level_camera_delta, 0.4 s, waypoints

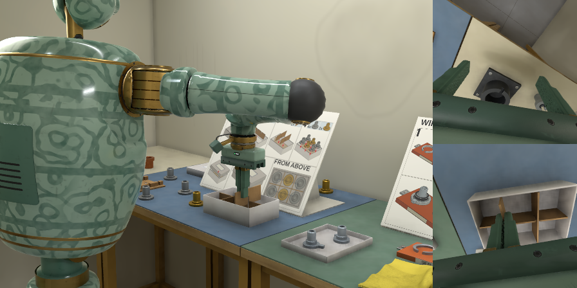R 67 398 1384, 0 100 0, -75 0 66, 2. L -446 375 1825, 1 100 -1, -86 1 50, 110. Base. Camera 471, 0 19 98, 100 0 0

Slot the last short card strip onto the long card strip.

R500509501500509500498 L500500500
